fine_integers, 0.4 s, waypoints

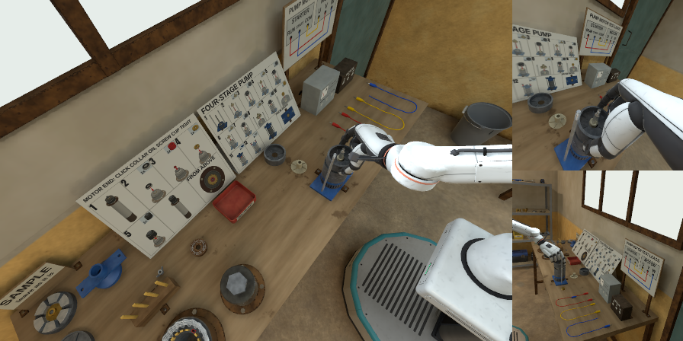R 582 34 165, 33 4 -94, 50 -85 14, 57, tips 20 13 177, 21 119 178, 9 64 89, -15 61 79, -31 59 72. Base. Camera 468 521 802, 40 -36 -84, -75 -66 -8
58212,3413,16507,29244,8379,5203,5651,2042,1347,17675,2128,11856,17811,903,6402,8863,-1477,6071,7931,-3118,5909,7246,0,0,0

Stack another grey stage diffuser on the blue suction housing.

58220,3394,15532,29247,8373,5211,4126,2292,4753,17267,2448,8691,17422,906,6404,8855,-1472,6088,7886,-3046,5898,7261,0,0,0
